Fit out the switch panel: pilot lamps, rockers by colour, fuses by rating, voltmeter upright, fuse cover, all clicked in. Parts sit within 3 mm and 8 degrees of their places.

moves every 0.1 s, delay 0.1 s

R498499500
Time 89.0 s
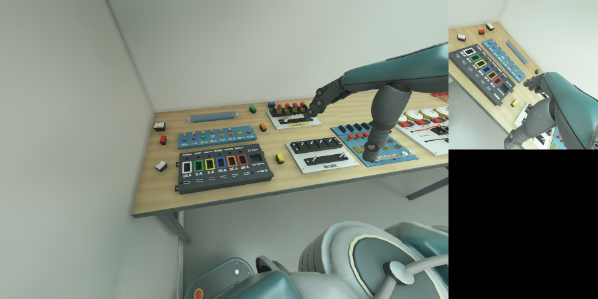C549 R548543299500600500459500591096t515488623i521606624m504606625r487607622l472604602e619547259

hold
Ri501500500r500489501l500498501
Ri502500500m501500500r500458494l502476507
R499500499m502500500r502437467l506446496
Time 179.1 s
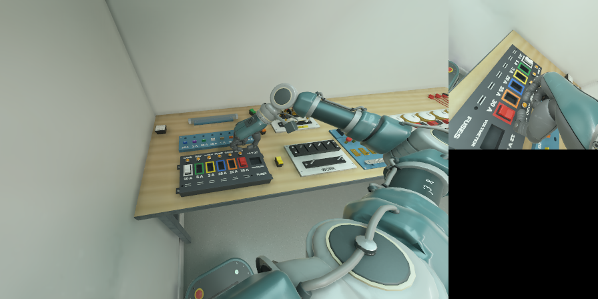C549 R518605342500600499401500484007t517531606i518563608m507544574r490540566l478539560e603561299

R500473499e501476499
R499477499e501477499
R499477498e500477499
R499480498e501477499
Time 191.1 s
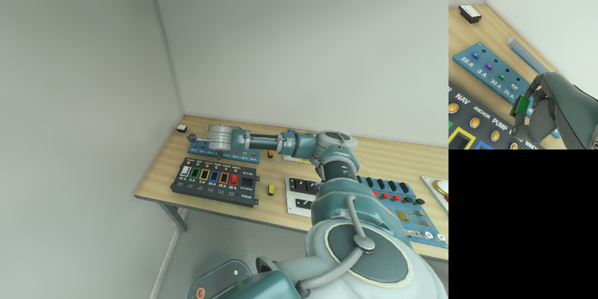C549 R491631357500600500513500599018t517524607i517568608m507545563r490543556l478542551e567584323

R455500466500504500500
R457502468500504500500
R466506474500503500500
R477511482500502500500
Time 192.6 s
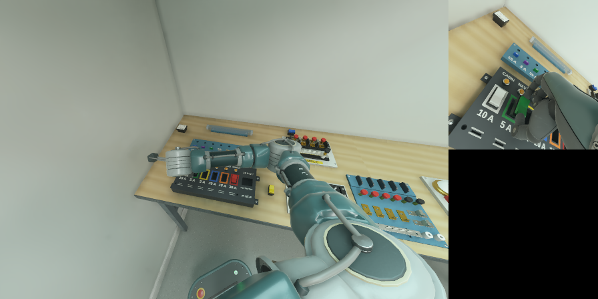C549 R468636341500600500521500598018t517524607i517568608m507545563r490543556l478542551e545594325

R499501500
R498502502501500499500e498497502
R498503501
R499503500
R500504499
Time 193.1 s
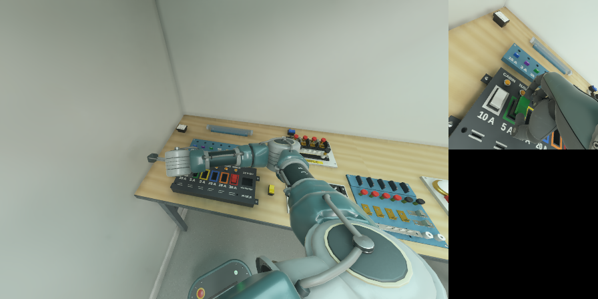C549 R468637342501600501521499598018t517524607i517568608m507545563r490543556l478542551e544593325

R500504499
R500505499
R499505499
R499504499
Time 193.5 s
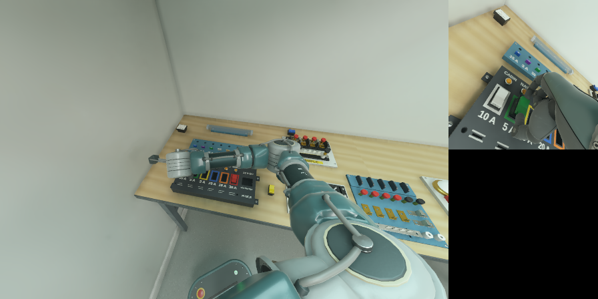C549 R468639342501600501521499598018t517524607i517568608m507545563r490543556l478542551e545594325

hold
hold
R500505499
R500509499
hold
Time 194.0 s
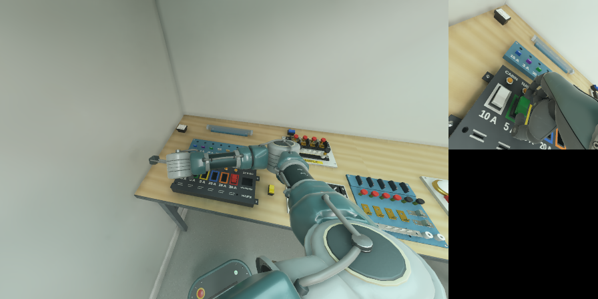C549 R468640342500600501521499598018t517524607i517568608m507545563r490543556l478542551e545595325

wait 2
Rt500505499i501494498
Rt500499500i500499500
Ri500501500
Rt500498500i500502500
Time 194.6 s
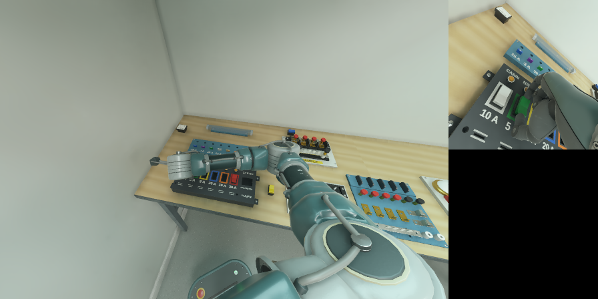C549 R468642342500600501521499598019t517523607i517568608m507545563r490543556l478542551e545595324

Rt500498500i500503500
Rt500497500i500503500
Rt498494500i499507500m500499504r500498504l501498502
Rt498494500i499508500m500500506l500499503
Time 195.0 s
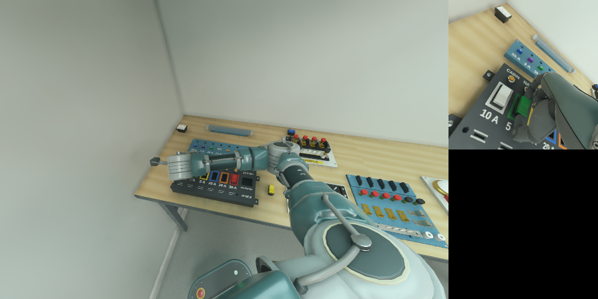C549 R468642342501600501521499598024t517519607i517572608m507545564r490543556l478542551e545595324

Rt499496500i499505500m500500506r500498507l501498505
Rt500501500i500501500m500500506r500500504l500499503
R499497499i500499500m500499505r500500504
R499492499m500499504r500500502l500500502
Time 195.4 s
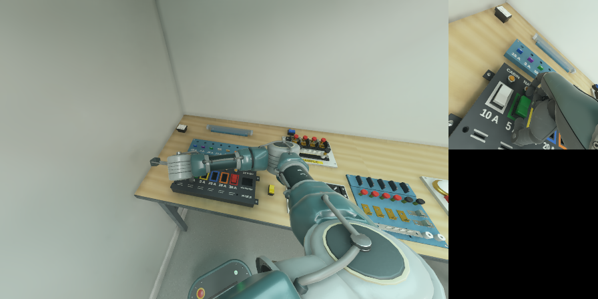C549 R468642342501600501521499598028t516517607i516577608m507544572r490541563l478540556e545595324

R499489495r500500502
R498492488499501500500r500500502
R496497483l501500502
R496501482r500499501
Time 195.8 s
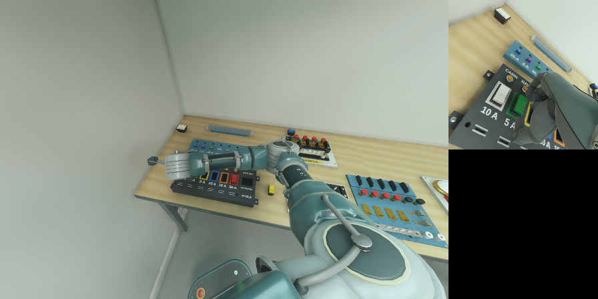C549 R468639339500600500522500598027t516518607i516576608m507543574r490541565l478540557e544595324

R497504486r500499501
R498506492l500499501e498501499
R499510497
R499514498
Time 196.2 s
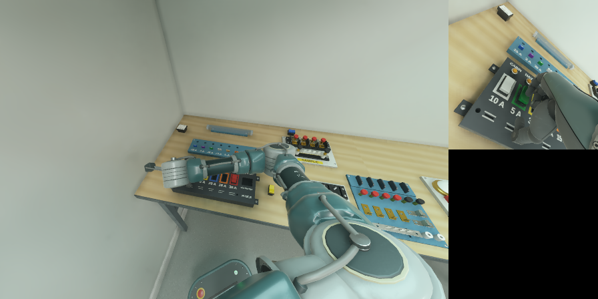C549 R467641335501600500522500598026t516518607i516576607m507543574r490540566l479539559e542597324

R500519497
R500523496
R500524496497499499500i499500505
Ri499501506
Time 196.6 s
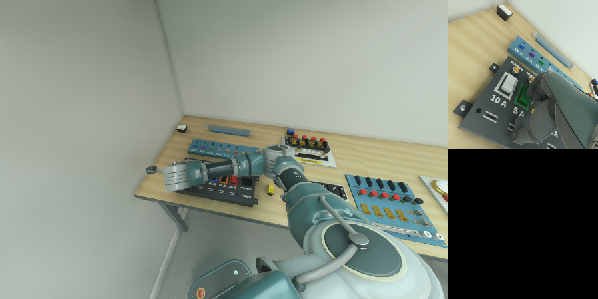C548 R466644337500600504522497597026t516518607i517575602m507543574r490540566l478539560e541598324

Ri499502508
hold
Ri498502510
R499514496t501505500i499498506
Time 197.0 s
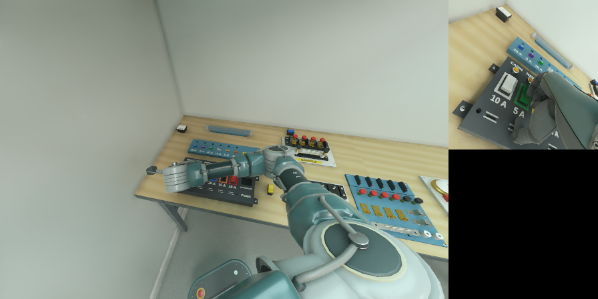C548 R466644337499600505522496597026t516518607i517575603m507543574r490540566l478539560e541599324

R499505496i500498505
R501494497i500497503
R505481500e506488506
R515474506i500495501
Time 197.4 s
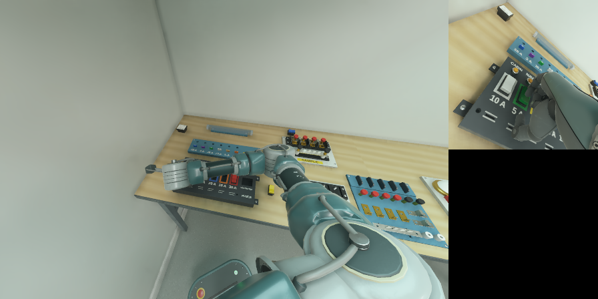C549 R467641335501600501522499598021t517523607i517573608m507543574r490540566l478539560e542598323

R527478513t500499500
R538489520499501500500t500499499i501497499r500500499
R544496526t500500499i500499500r500501500
R547499528t500502499i500497499r500500499e551481492
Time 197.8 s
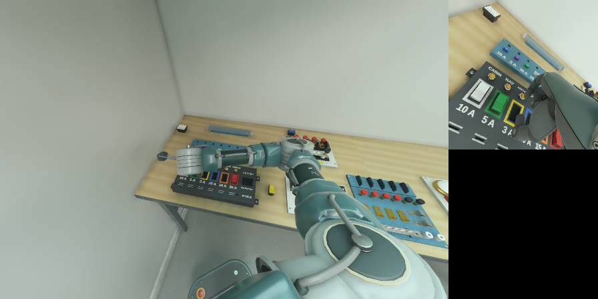C549 R479634342500600499522500597019t517522606i517569607m507543574r490540566l478539560e553592324

R548500528500501500500t500506499i501494498m500500498r500500498l501501498
R548500528t500500501i500499500m500500501r500499500l501500500
R548500528t500500501i499502501r500500501
R549499528i499504501l500500501
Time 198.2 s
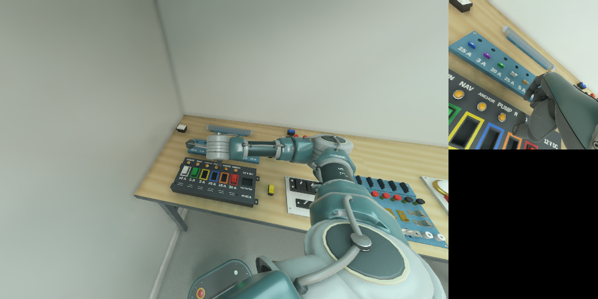C549 R500634354500600499523501597014t517525606i517566607m507543573r490540565l479539559e573584320

R549500528500501500500
R548500528i500501500e532480481
R548500528501501500500e528479482
R548499528501501500500
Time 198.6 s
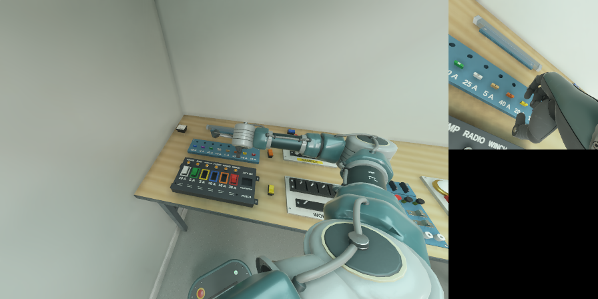C549 R520634367500600499524501597017t517525607i517569608m507543575r490540566l479539559e589577312

R548500528
R548500529500501500500
R548500528
R548499528501501500500
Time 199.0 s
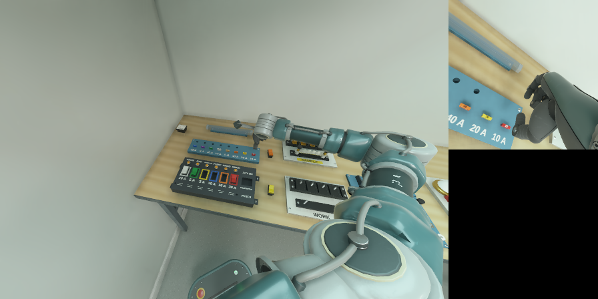C549 R543634381500600499525501597017t517525607i517569608m507543575r490540566l479539560e599569304

R549499528
R549499528501501500500
R548499528
R548499529501501499500
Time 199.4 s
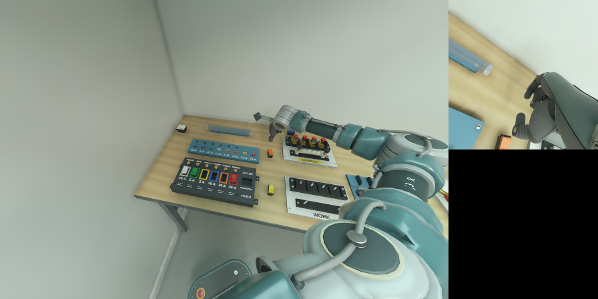C549 R561634391499600499526501597017t517525607i517569608m507543575r490540566l479539560e601567301

R549499529
R548499528500501500500e494501507
R548498528501502500500
R544501526
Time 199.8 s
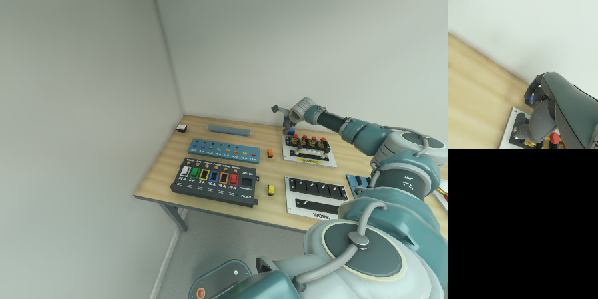C549 R585634405499600499528501596017t517525607i517569608m507543575r490540566l479539560e599567303

R538508522
R527513516
R514517508
R505515502
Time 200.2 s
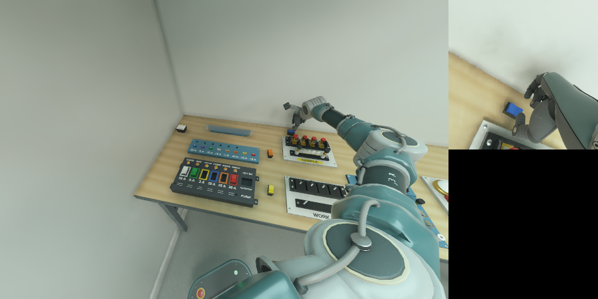C549 R596638412499600500528501596017t517525607i517569608m507543575r490540566l479539560e595570307

R501508499
hold
hold
hold
hold
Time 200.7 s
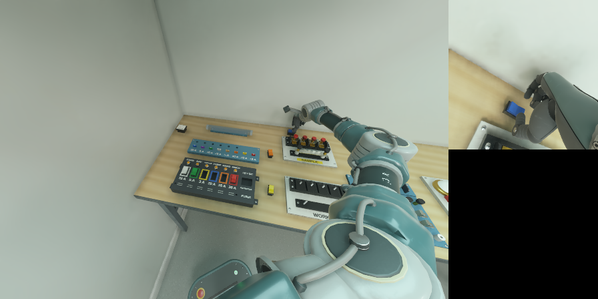C549 R597641413499600500528500596017t517525607i517569608m507543575r490540566l479539560e593572308

hold
R498498498
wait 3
R500506496500501500500
R500513495
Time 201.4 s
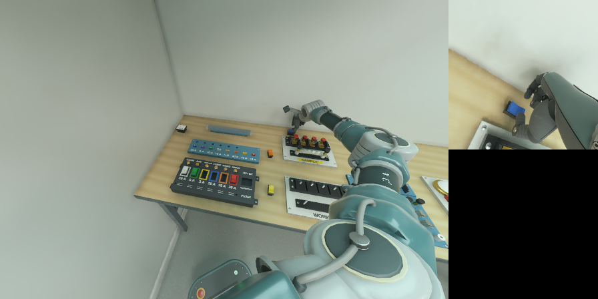C549 R597641413499600500528500596017t517525607i517569608m507543575r490540566l479539560e593573308

R499515496
R499511498
R499505498
hold
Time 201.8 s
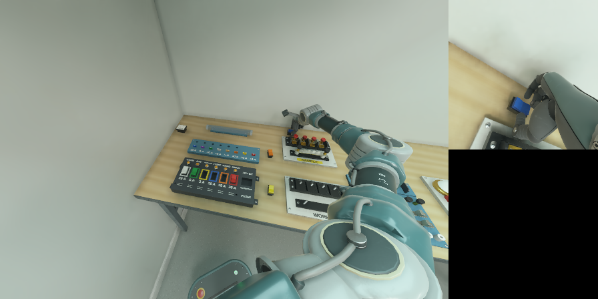C549 R597647412499600500529500596017t517525607i517569608m507543575r490540566l479539560e592575309

hold
Rt500503500i500497500
Rt501505500i501495500
hold
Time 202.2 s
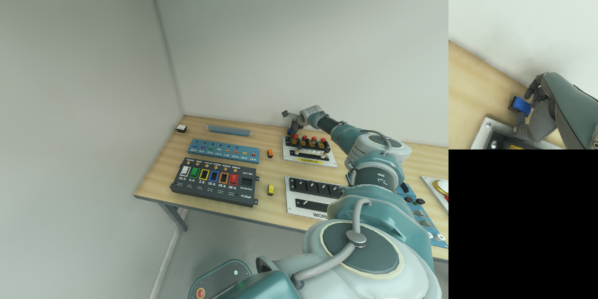C549 R597647412499600500529500596015t517526607i517568608m507543575r490540566l479539560e592575309

Ri501495500
Ri500495500
Rt500501500i500495500
Rt500502500i500495500
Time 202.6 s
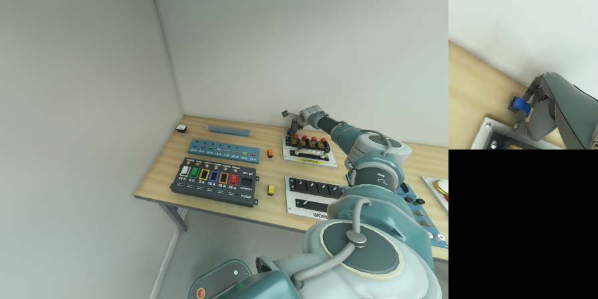C549 R597647412499600500529500596008t518530607i518561608m507543575r490540566l479539560e592575309

Rt500500499i500499499
Rt500505497i501495497m500500498r500500498l500500498
Rt501509496i502492495m500500497r500500497
R499498498t501510496i502491495m500500497l501500497
